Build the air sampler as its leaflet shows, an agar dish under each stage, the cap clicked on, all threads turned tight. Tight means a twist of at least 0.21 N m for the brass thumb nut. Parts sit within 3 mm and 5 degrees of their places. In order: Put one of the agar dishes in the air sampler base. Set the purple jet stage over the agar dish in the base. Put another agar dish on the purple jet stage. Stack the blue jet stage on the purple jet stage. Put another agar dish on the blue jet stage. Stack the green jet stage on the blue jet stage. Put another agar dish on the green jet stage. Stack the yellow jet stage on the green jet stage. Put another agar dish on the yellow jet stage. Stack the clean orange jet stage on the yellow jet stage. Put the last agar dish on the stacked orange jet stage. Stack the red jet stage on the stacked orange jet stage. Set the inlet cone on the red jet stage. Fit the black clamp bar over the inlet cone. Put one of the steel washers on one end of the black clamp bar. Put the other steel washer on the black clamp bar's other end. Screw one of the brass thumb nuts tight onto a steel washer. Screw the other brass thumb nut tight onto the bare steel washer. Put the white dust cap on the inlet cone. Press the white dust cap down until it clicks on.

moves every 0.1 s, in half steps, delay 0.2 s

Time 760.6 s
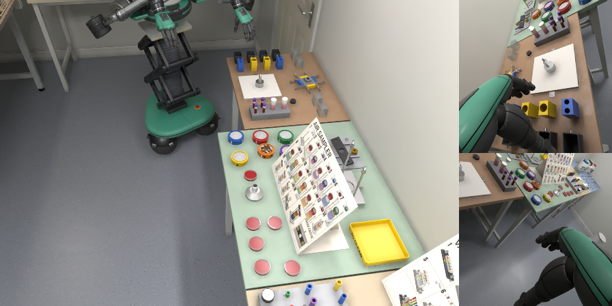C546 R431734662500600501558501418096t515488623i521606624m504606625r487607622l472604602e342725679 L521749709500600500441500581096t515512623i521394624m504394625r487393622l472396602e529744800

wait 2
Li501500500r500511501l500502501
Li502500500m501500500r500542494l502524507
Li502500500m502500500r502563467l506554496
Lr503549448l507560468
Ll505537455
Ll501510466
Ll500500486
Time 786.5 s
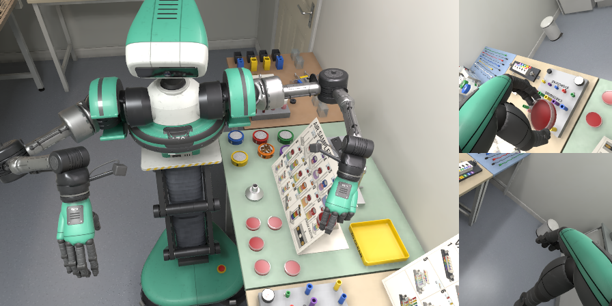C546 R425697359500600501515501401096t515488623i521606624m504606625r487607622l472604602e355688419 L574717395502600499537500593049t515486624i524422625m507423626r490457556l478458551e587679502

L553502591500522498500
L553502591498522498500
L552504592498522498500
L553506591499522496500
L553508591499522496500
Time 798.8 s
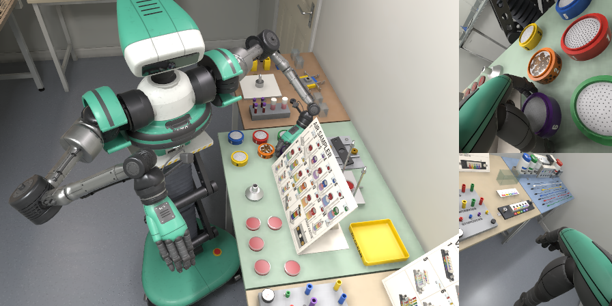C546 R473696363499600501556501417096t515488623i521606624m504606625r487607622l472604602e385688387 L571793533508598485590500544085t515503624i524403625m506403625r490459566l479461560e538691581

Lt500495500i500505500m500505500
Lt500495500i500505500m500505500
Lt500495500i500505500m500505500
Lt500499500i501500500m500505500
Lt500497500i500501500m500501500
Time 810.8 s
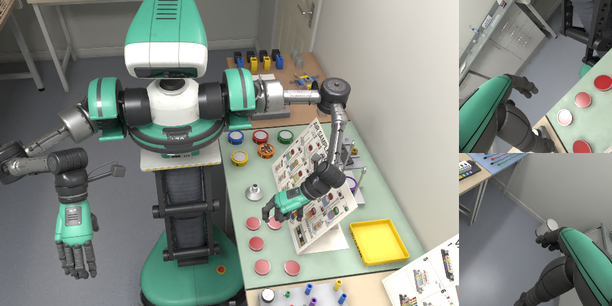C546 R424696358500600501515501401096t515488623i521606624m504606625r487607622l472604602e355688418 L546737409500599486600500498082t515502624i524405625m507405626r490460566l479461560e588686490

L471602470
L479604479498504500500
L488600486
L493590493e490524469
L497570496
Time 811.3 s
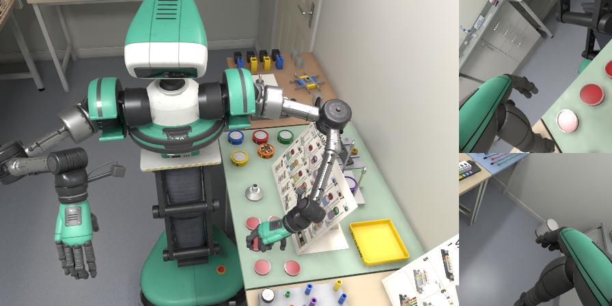C546 R424696358500600501515501401096t515488623i521606624m504606625r487607622l472604602e355688418 L535765399498599487600501492082t515502624i524405625m507405626r490460566l479461560e586695475

L500548498
L500526502
hold
hold
hold
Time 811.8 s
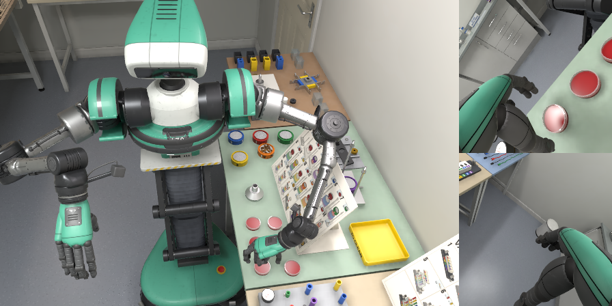C546 R424696358500600501515501401096t515488623i521606624m504606625r487607622l472604602e355688418 L534782397498599486600500492082t515502624i524405625m507405626r490460566l479461560e584700470

hold
L500526498t500497500i500503500m500502500
L500550498t500495500i500506500m500505500
L500548500t500495500
L500530500t500495500i500505500m500505500
L500518500t500498500i500502500m500501500
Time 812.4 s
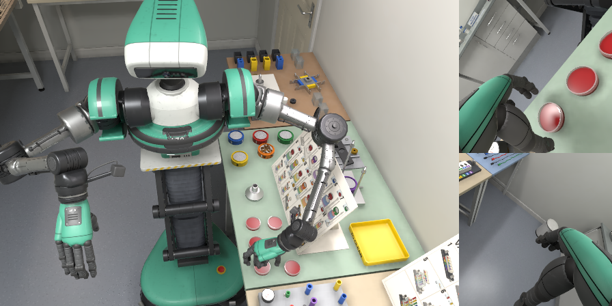C546 R424696358500600501515501401096t515488623i521606624m504606625r487607622l472604602e355688418 L534786397499599486600500492079t515500624i524407625m506406626r490460566l479461560e584703468

L500514502t500493500i499504500m500503499r500500499l500500499
Lt500499500i500501500m500501500r500500501l500501500
L500502500t500494500i500503500m500504500r500500499l500500499
Lt500502500i500499500m500501500r500500501l500500501
hold
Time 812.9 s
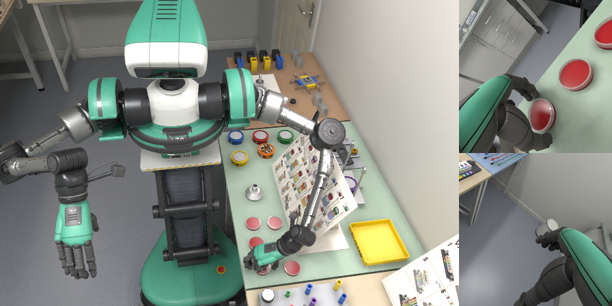C546 R424696358500600501515501401096t515488623i521606624m504606625r487607622l472604602e355688418 L534793397499599486600500492064t515492624i524414625m506412625r490460565l479461559e583705467

Lt500498500i500503500m500503500
Lt500495500i500505500m500505500
Li500505500m500505500
Lt500496500i500505500m500505500
Lt500496500i500505500m500505500
Lt500496500i500505500m500505500
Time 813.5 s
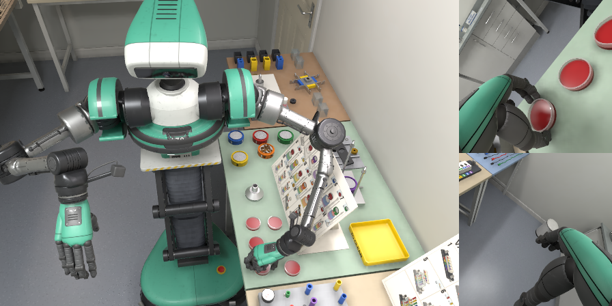C546 R424696358500600501515501401096t515488623i521606624m504606625r487607622l472604602e355688418 L534793397499599486600500492056t515489624i524418625m506418625r490460566l478461560e582705467

Lt500501500i500499500m500505500
Lt500497500i500501500m500501500l501500499
Lt500491499i500503500m500502499r500500498l501500498
Lt501485498i499506499m500504498r500500497l501500497
L500496500i499506499m500505498r500500497
L500476500t501487499i499508499m500507499r500500497l501500497
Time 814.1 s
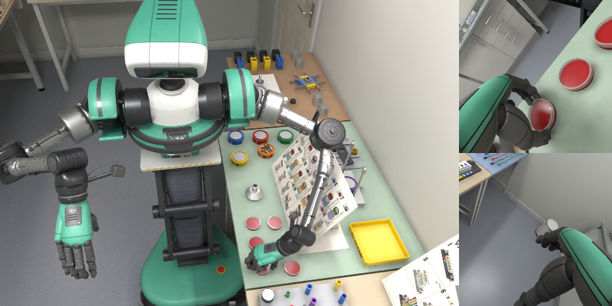C546 R424696358500600501515501401096t515488623i521606624m504606625r487607622l472604602e355688418 L534793397499599486600500492050t515486624i524421625m506422625r490460565l479461559e582705467

L502450502r500500497
L505426503r500500497l500500498
L507410507t501486498r500500497l500500498
L512396510500498500500
L516392516502496500500r500499497l500499498
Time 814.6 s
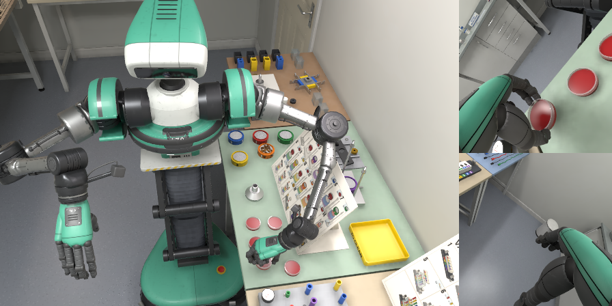C546 R424696358500600501515501401096t515488623i521606624m504606625r487607622l472604602e355688418 L535781398499599486600500492049t515486625i524422625m506423625r490460561l479461555e584701470

L523394521502496500500
L530396528502496500500
L537400535500494500500r500499499l500499499
L542406540500492500500
L551414547502492502500
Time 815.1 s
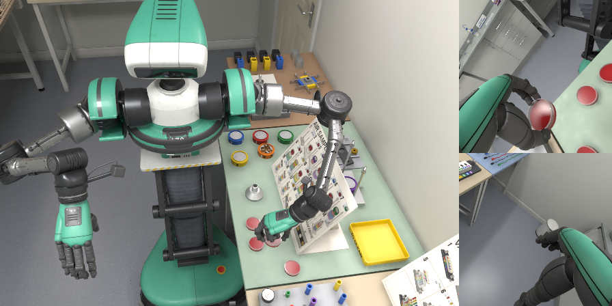C546 R424697358500600501515501401096t515488623i521606624m504606625r487607622l472604602e355688418 L540755403500599486600500495049t515486624i524422625m506422625r490459558l479460552e588691482

L558420552502492502500r499499499l500499499
L563428558502490500500e491482576
L568438563502488500500
L570448567500488500500
L575454570500488500500
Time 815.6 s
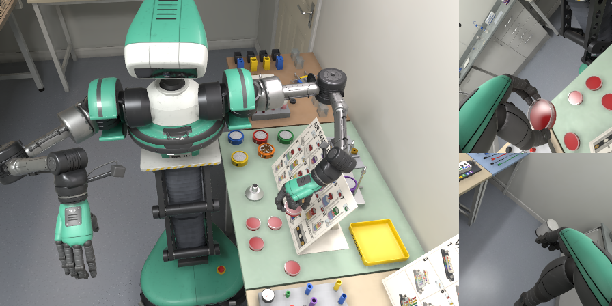C546 R424697358500600501515501401096t515488623i521606624m504606625r487607622l472604602e355688418 L556730418501599486600500504049t515486624i524422625m506422625r490458556l478458551e587683502

L577462572502488500500
L579468574502488500500
L581474573502486500500
L581480575502486500500e472500546
L581486575502486500500
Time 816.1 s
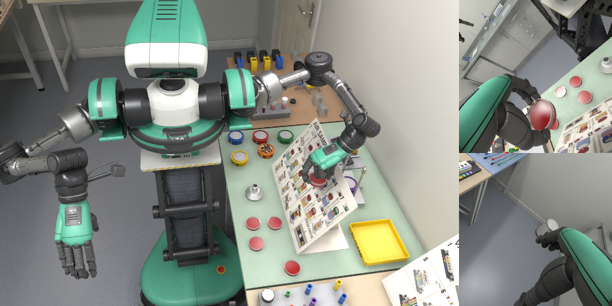C546 R424696358500600501515501401096t515488623i521606624m504606625r487607622l472604602e355688418 L576719438502599486599500516049t515486624i524422625m506422625r490458556l478458551e579679522

L584492577500486500500
L586496577500488500500
L584500577502488500500
L582508577502486500500
L581520575502486500500
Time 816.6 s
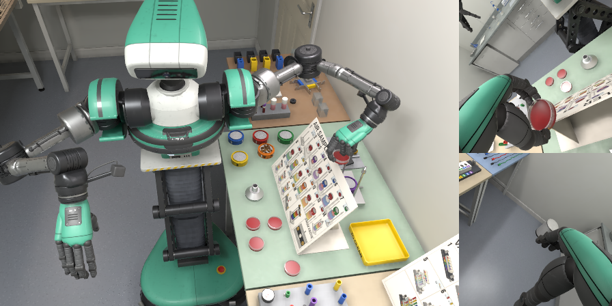C546 R424696358500600501515501401096t515488623i521606624m504606625r487607622l472604602e355689418 L598716459503599486596501528049t515486624i524422625m506422625r490458556l478458551e572679533

L579538572502488498500
L572558564502488498500
L558578554502490498500
L546592542502492500500
L533602530
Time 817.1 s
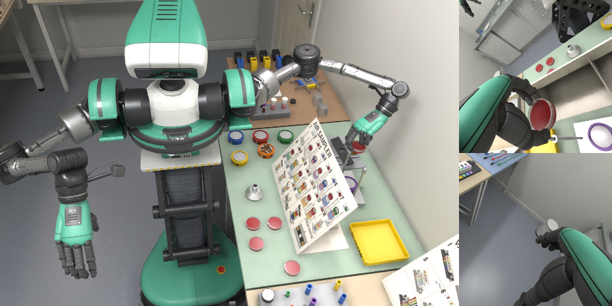C546 R424696358500600501515501401096t515488623i521606624m504606625r487607622l472604602e355689418 L616724477505599486592501538049t515486624i524422625m506422625r490458556l478458551e571680535

L521608519502498498500
L510610511
L503608504500498498500
L500600500
L500590500
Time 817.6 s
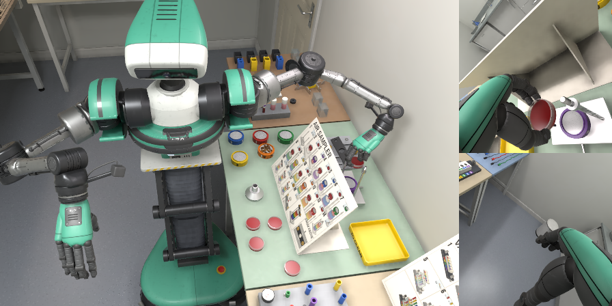C546 R424696358500600501515501401096t515488623i521606624m504606625r487607622l472604602e355689418 L624755484505599488591500542049t515486624i524422625m506422625r490458556l478458551e574685531

L500572502
L500550502
L500524500
L498506500
hold
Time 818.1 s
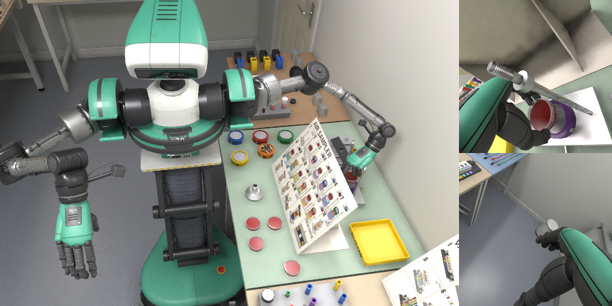C546 R424696358500600501515501401096t515488623i521606624m504606625r487607622l472604602e355689418 L624775484506599487591500542049t515486624i524422625m506422625r490458556l478458551e577692526

hold
L502516500
L502532500
L502530500
L500520500
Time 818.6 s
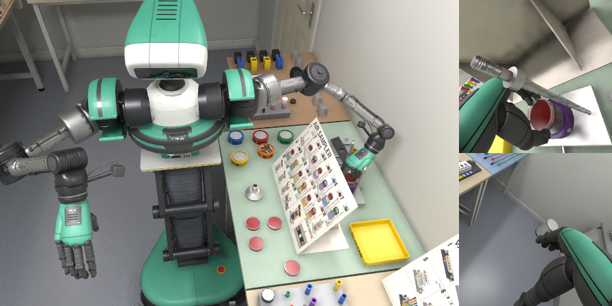C546 R424696358500600501515501401096t515488623i521606624m504606625r487607622l472604602e355689418 L624777484506599488590500543049t515486624i524422625m506422625r490458556l478458551e577692526

L500514500
L500512500
hold
hold
hold
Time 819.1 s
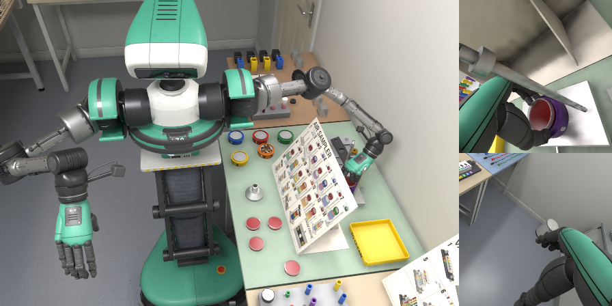C546 R424696358500600501515501401096t515488623i521606624m504606625r487607622l472604602e355689418 L624782484506599487591500542049t515486624i524422625m506422625r490458556l478458551e579695523

Lt500490499i500505500m500505499
L500500500t500497500i500502500m500502500
L500498500t500501500i500499500m500499500
L500494500t500501500m500499500
L500478500t500501500i500498500m500498500
L500458500t500502500i500498500m500498500
L498436502t500505500i500495500m500494500r500501501l500501501
L498418500i500495500m500494500r501503503l500500503
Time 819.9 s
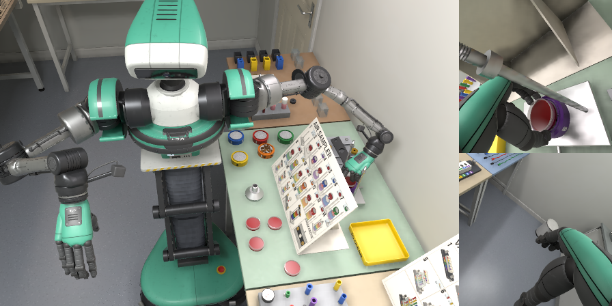C546 R424696358500600501515501401096t515488623i521606624m504606625r487607622l472604602e355689418 L625780484506599487591500542053t515488625i524420625m506421625r490458556l478458551e578694524

L500406500t500503500r500501506l500501504
L500400498r500501505l501502506
L500398498
L500398500r500500502l500500502
L500398500r500500502l500500502
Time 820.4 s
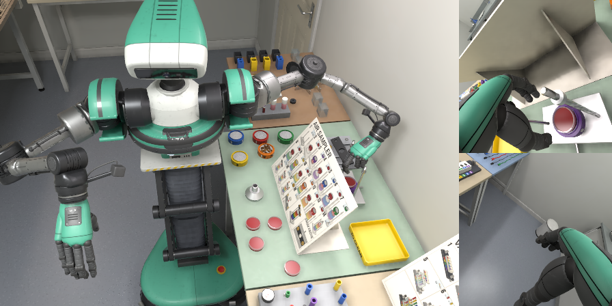C546 R424696358500600501515501401096t515488623i521606624m504606625r487607622l472604602e355689418 L624761484506599487591500542063t515492625i524415625m506414625r490460561l478459555e574687531

L500400498r500500502
L500408500r500500502
L502418500r500500502l501501501
L502436500
L500456498
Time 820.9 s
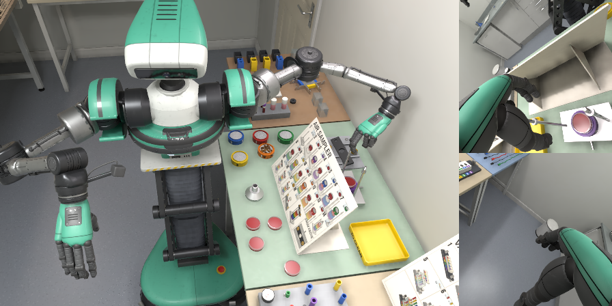C546 R424696358500600501515501401096t515488623i521606624m504606625r487607622l472604602e355689418 L624731484506599487591500543063t515493625i524415625m506414625r490460565l478460559e572681533

L500476498
hold
hold
hold
B499499503
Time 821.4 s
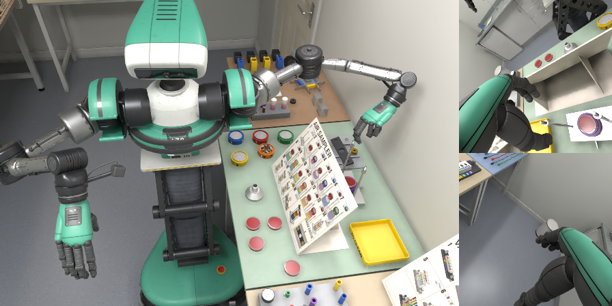C546 R424696358500600501515501401096t515488623i521606624m504606625r487607622l472604602e355689418 L624721484506599487591500543063t515493625i524415625m506414625r490460566l479461560e572679533

B498497510
B496494521
B494491533
B492488544
B491485553
B489483561
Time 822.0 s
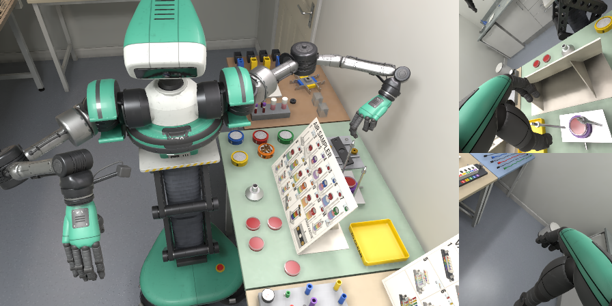C546 R428697357500600501519501402096t515488623i521606624m504606625r487607622l472604602e357689413 L623721492506599488589500546063t515493625i524415625m506414625r490460566l479461560e567679540

B488481568
B488480574
B487479577
B487478578
B487478578
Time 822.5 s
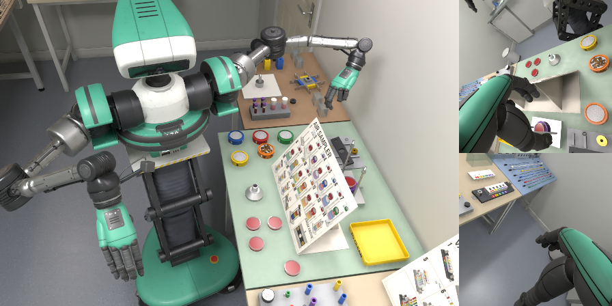C546 R449696358499600501543501410096t515488623i521606624m504606625r487607622l472604602e366689395 L604721537509599490574500567063t515493625i524415625m506414625r490460566l479461560e540679568

B487479577
B487480573
B488481567
B490483561
B491486553
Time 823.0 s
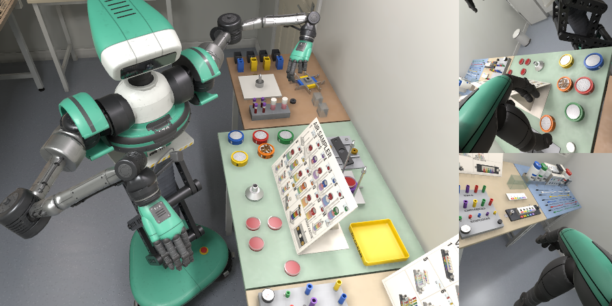C546 R471696363499600501565501424096t515488623i521606624m504606625r487607622l472604602e382689376 L573721577512599492554500584063t515493625i524415625m506414625r490460566l479461560e500679592

B492489543
B494491532
B496494521
B498497510
hold
